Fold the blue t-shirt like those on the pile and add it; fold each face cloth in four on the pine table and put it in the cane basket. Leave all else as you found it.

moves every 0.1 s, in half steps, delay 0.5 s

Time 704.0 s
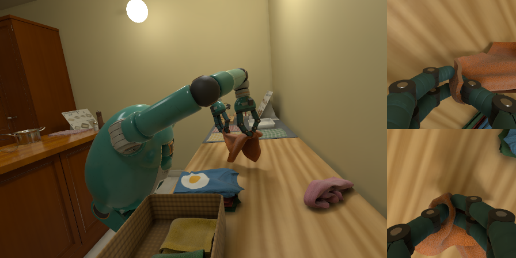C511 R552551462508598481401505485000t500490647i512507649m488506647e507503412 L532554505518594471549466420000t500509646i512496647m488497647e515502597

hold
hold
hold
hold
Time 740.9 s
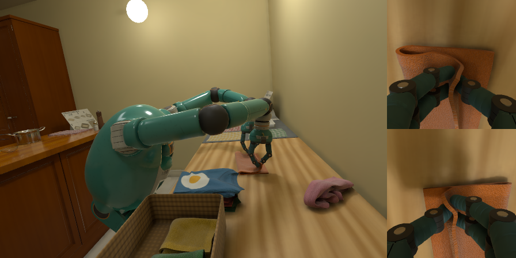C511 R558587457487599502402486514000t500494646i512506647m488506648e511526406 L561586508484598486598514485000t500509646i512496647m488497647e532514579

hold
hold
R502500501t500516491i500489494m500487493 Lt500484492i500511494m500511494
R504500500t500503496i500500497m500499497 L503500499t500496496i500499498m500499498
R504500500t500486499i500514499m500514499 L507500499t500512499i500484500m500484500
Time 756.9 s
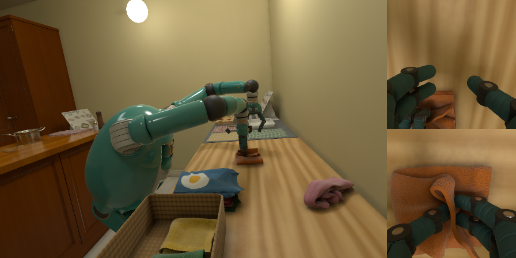C511 R552587499499600495515505599000t500493646i512511647m488509647e515520439 L576565531500600500597500477036t500527645i512474647m488474647e525506586

R500500509t500482500i500515500m500516500
R501500512t500479500i500518500m500519500
R501500512t500481501i500515501m500517501
R501500512t500491500i500507500m500508500e499496517
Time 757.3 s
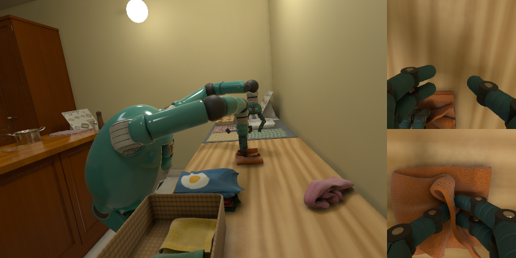C511 R552587499499600495515505599000t500492646i512511647m488509646e515520439 L576565531500600500597500477036t500527645i512474647m488474647e525506587

R501500512t500498500
R502500514
R502504516
R503500517
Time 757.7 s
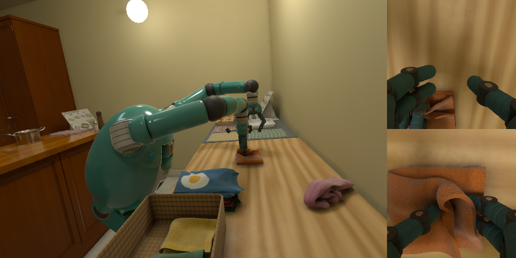C511 R552587502499600495515505599035t500473645i512526646m488525646e514521441 L576565531500600500597500477036t500527645i512474647m488474647e525506587

R502500516
R501500518
R503500519
hold
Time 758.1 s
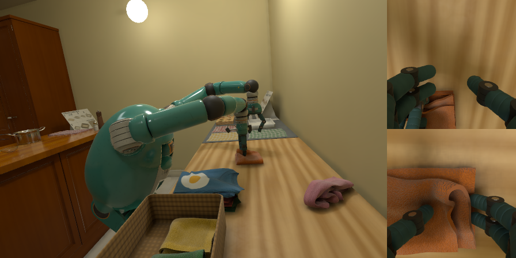C511 R553587505499600495515505599040t500471646i512528646m488528646e514521445 L576565531500600500597500477036t500527645i512474647m488474647e525506586

R501500503
hold
hold
R501488503t500494500i500506500m500506500
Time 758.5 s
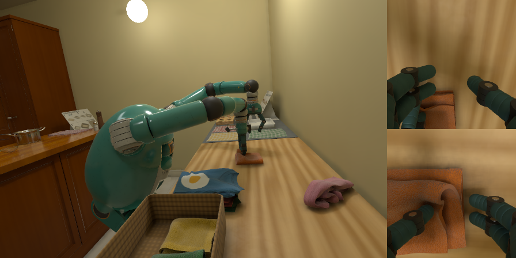C511 R553587509499600495515505599040t500471646i512528646m488528646e513521449 L576565531500600500597500477036t500527645i512474647m488474647e525506586

R500474504
R499468506
R500468504
R500470500
R500476496502500501500
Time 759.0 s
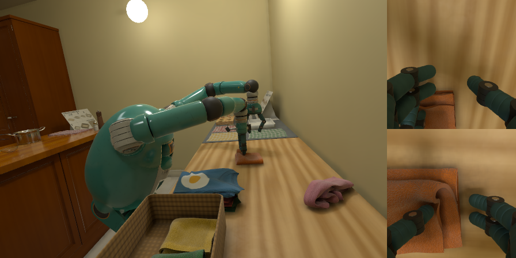C511 R553586509499600495516505599042t500470646i512529646m488529646e513521450 L576565531500600500597500477036t500527645i512474647m488474647e525506586

R499482482504502500500
R501484470507502499500e503480449
R501486454510502498500
R500488445510502498500
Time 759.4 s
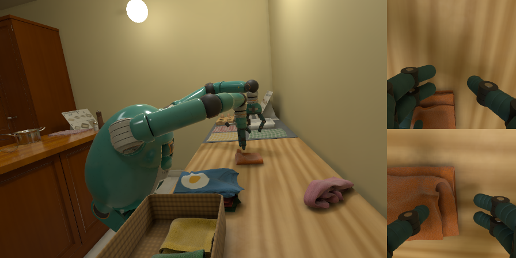C511 R553579510499600495515505599051t500465645i512534646m488534646e512518451 L576565531500600500597500477036t500527645i512474647m488474647e525506586

R499492443509502500500
R499498445509502500500
R497502453509502500500
R497504459509502500500
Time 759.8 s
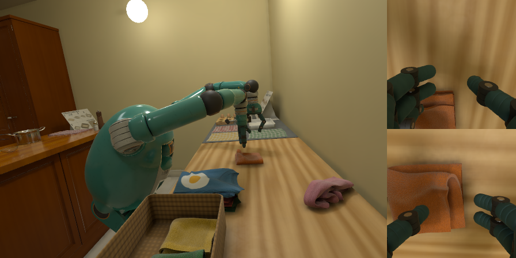C511 R553575504500600500517500599051t500465645i512534646m488534646e513514441 L576565531500600500597500477036t500527645i512474647m488474647e525506586

R497506463509502500500e491500446
R498510466507502499500
R497512472507502499500
R496512479505500498500
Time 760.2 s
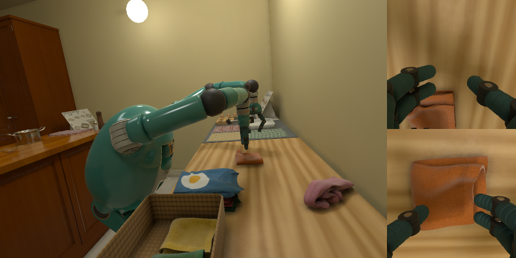C511 R553574492501600507518492598051t500465645i512534646m488534646e513514425 L576565531500600500597500477036t500527645i512474647m488474647e525506587

R499506488503500499500
hold
R500500500
hold
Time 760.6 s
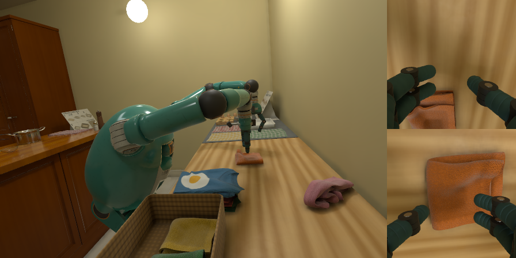C511 R552576485502599514520486597051t500465645i512534646m488534646e512515414 L576565531500600500597500477036t500527645i512474647m488474647e525506587

R500502500
R501514498
R503526497
R503536497
R503542497
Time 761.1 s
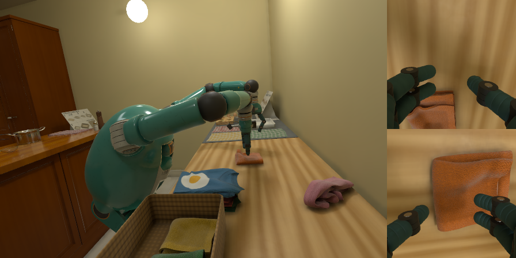C511 R552577484503599515520485597051t500465645i512534646m488534646e511516412 L576565531500600500597500477036t500527645i512474647m488474647e525506587

R503540497
R503532497503500499500
R501516498
R499506497500500500500
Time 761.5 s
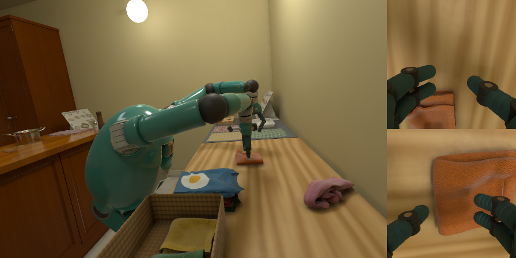C511 R553583483503599515520485597051t500465645i512534646m488534646e512519411 L576565531500600500597500477036t500527645i512474647m488474647e525506586

hold
hold
hold
R502502501
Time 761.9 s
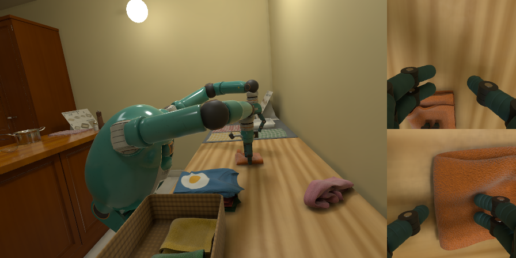C511 R553589483503599516519484597051t500465645i512534646m488534646e512523410 L576565531500600500597500477036t500527645i512474647m488474647e525506586

hold
R500504500
R500506500
R500506500
R499504502
hold
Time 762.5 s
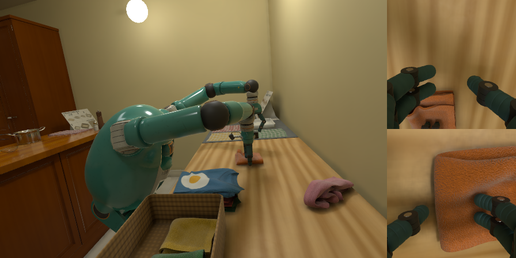C511 R553589483503599516519484597052t500465645i512534646m488534646e512523411 L576565531500600500597500477036t500527645i512474647m488474647e525506586

R500502500
Rm500500501
hold
Rt500504500i500496500m500496500
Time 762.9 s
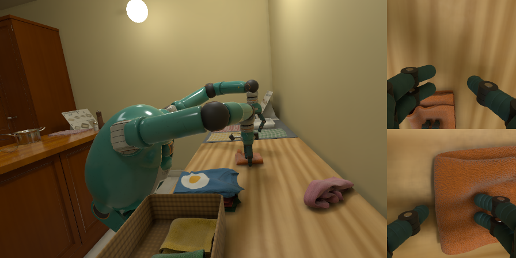C511 R553590483503599516519484597051t500465645i512534646m488534646e512524411 L576565531500600500597500477036t500527645i512474647m488474647e525506586

Rt500505500i500495500m500495500
Rt500505500m500495500
Rt500505500i500495500m500495500
Rt500505500i500495500m500495500
R500502500t500505500m500494500
R500504500t500505500i500495500
Rt500505500i500495500m500494500
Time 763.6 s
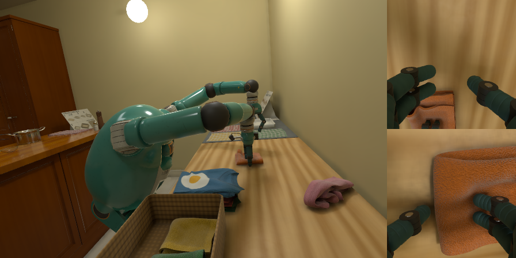C511 R553590483503599516519484597046t500468646i512531646m488531647e512524410 L576565531500600500597500477036t500527645i512474647m488474647e525506587

Rt500505500m500494500
Rt500505500i500495500m500494500
Rt500505500i500495500m500494499
R501504498t500505500i500495500m500493499
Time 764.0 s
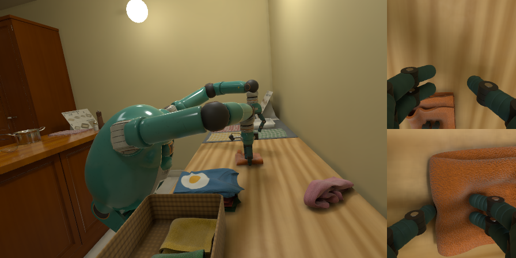C511 R553590483503599516519484597036t500474646i512527646m488527647e512524411 L576565531500600500597500477036t500527645i512474647m488474647e525506587

Rt500505500i500495500
Rt500505500i500495500m500494500
Rt500506500i500494500m500495500
Rt500506500i500494500m500494500
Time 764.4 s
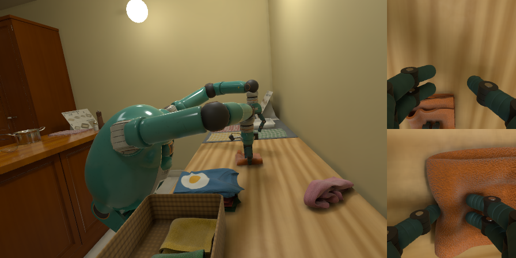C511 R553590483503599516519484597026t500480646i512524647m488523647e512524411 L576565531500600500597500477036t500527645i512474647m488474647e525506586

Rt500507499i500493499m500493499
Rt500507499i500493499m500493499
Rt500507499i500492499m500497499
Rt500505498i500495498m500495498
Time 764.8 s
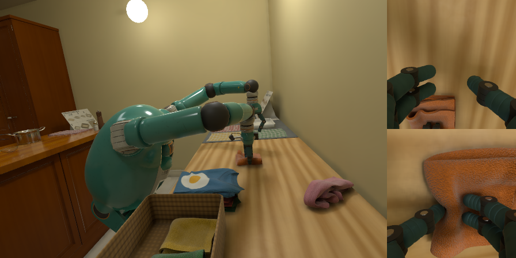C511 R553590483503599516519484597018t500485646i512521647m488519647e512524411 L576565531500600500597500477036t500527645i512474647m488474647e525506586

R499504497t500511495i500490497m500490497
Rt500517492i500486495m500485495
Rt500518491i500485494m500484494
hold
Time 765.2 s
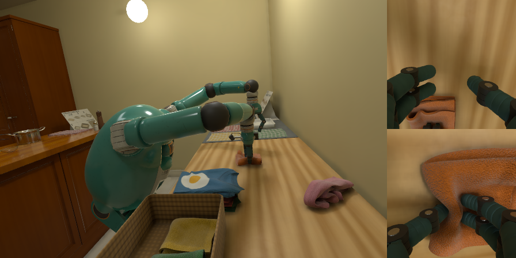C511 R553590483503599516519483597011t500489647i512518648m488517648e512524411 L576565531500600500597500477036t500527645i512474647m488474647e525506586

Ri500486495
Rm500486495
hold
hold
hold
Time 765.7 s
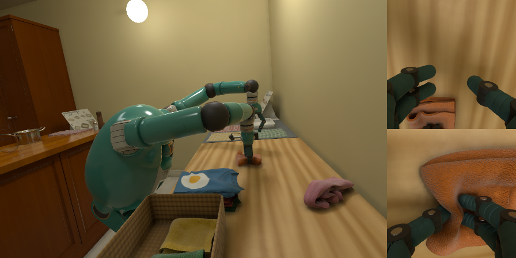C511 R553590483503599516519484597006t500492645i512515647m488515647e512524410 L576565531500600500597500477036t500527645i512474647m488474647e525506586

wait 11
R501482503
R502464505
R502452505
R500446504
R500440500500504500500
R502436496500506500500e492460503
R500430489499508502500
R501426483499510502500
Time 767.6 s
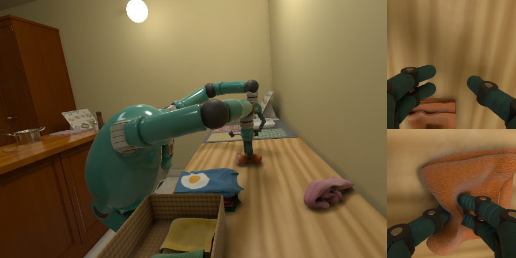C511 R553584484503599516519484597005t500492645i512515646m488514647e512521411 L576565531500600500597500477036t500527645i512474647m488474647e525506586

R503428475500512500500
R503434469500514500500
R503448460500520500500
R501458448500526500500
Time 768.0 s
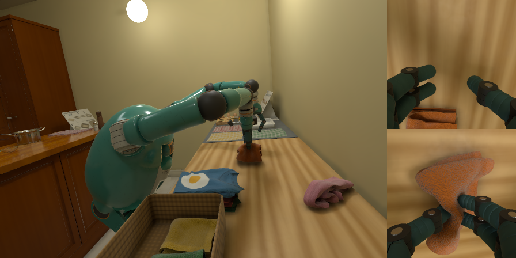C511 R554569483503599515523485596005t500492645i512515646m488514647e510513412 L576565531500600500597500477036t500527645i512474647m488474647e525506586

R501462430500528500500e471476452
R498466416500530500500e462478439
R495472404501532498500e459488431
R492478396500532500500e455494429
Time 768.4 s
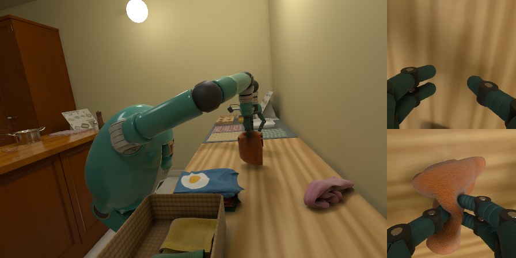C511 R554555476505599515534485593005t500492645i512515646m488514647e507507408 L576565531500600500597500477036t500527645i512474647m488474647e525506586

R490484395502532501500e452494432
R489492397502534501500e448498435
R486496399500532500500
R485498401499530497500
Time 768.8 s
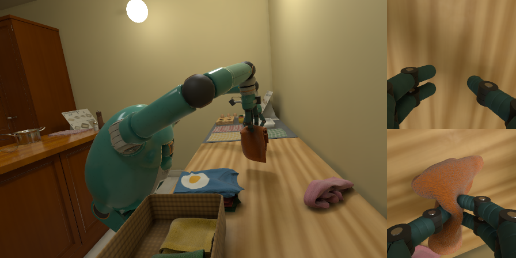C511 R554548458509599513554484582005t500492645i512514646m488514647e500503395 L576565531500600500597500477036t500527645i512474647m488474647e525506587

R484500399501530498500
R481500400501530498500
R480498397501532498500e439502455
R478500398500532500500
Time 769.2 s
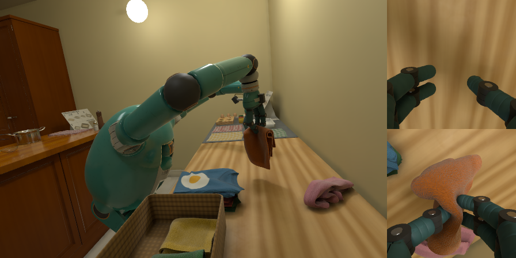C511 R552546435513599512573483566004t500492645i512514646m488514647e489502381 L576565531500600500597500477036t500527645i512474647m488474647e525506587

R477500400500530500500
R477500400501530498500
R476500402501530498500
R475500403499528497500
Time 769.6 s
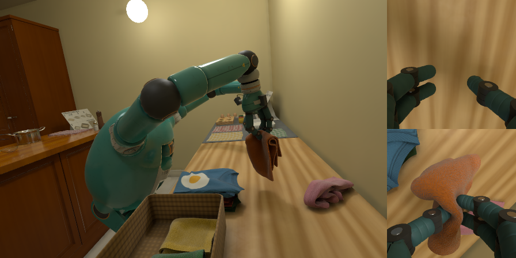C511 R548545412517598509586481548004t500492645i512514646m488514647e476504369 L576565531500600500597500477036t500527645i512474647m488474647e525506587

R476502406499526497500
R478504407500524500500e456506485
R478506407500522500500e459502488
R478508411499522497500
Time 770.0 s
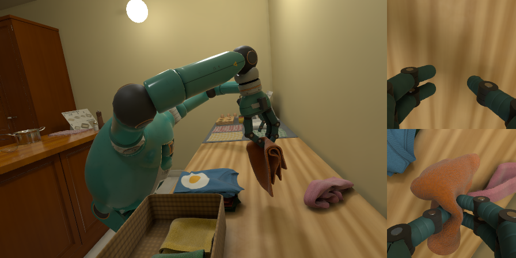C511 R543545390520598505594480527004t500492645i512513646m488514647e464507362 L576565531500600500597500477036t500527645i512474647m488474647e525506587

R477510415499522497500
R475510419499522497500
R473510424499522497500
R473510429501520498500
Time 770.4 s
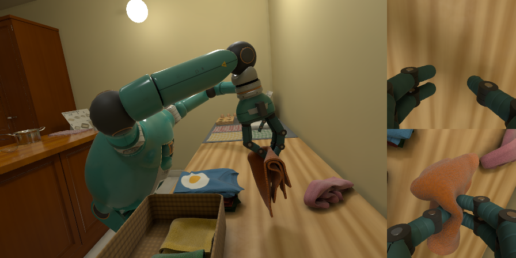C511 R537546366522598501597478507004t500492645i512513646m488514647e454508358 L576565531500600500597500477036t500527645i512474647m488474647e525506587

R471510432501516498500
R469512438498514499500
R469512442498512499500
R471512447499508497500
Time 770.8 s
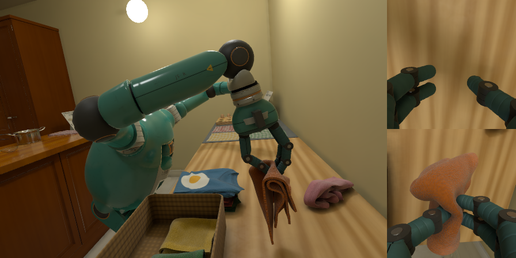C511 R531549349523597497597477491004t500492645i512513646m488514647e447511356 L576565531500600500597500477036t500527645i512474647m488474647e525506587

R471514452499506497500
R472516455500506500500
R474514460500506500500
R478512466498506499500
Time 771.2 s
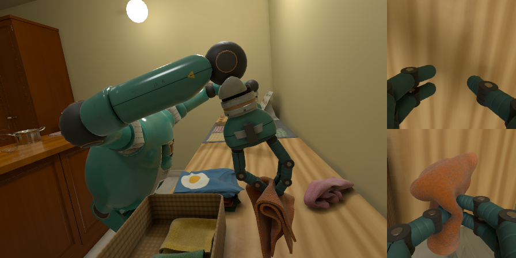C511 R526551336524597495595476483004t500492645i512513646m488514647e441512355 L576565531500600500597500477036t500527645i512474647m488474647e525506587

R486508478
R494502493500502500500
R500500500
hold
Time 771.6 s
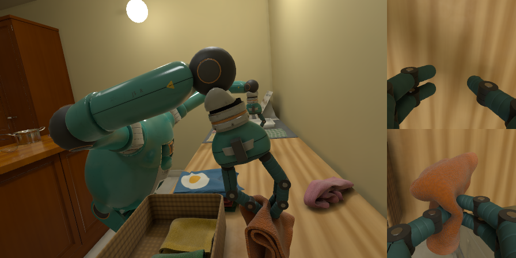C511 R520554326525597494594475479004t500492645i512513646m488514647e437513354 L576565531500600500597500477036t500527645i512474647m488474647e525506587

hold
hold
hold
hold
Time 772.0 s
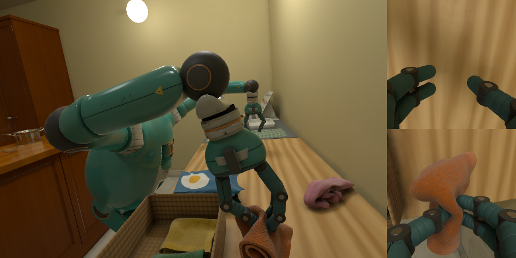C511 R518555324525597493594474478004t500492645i512513646m488514647e435513354 L576565531500600500597500477036t500527645i512474647m488474647e525506587

hold
hold
hold
hold
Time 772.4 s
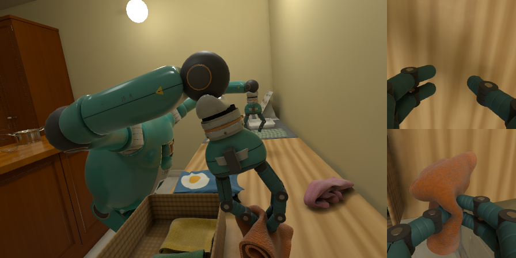C511 R518555324525597493594474478004t500492645i512513646m488514647e435513354 L576565531500600500597500477036t500527645i512474647m488474647e525506586

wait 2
R492506503
R485512504
R479516504
R476516505503500499500
R473516506
R470516508
R467516509e462508502
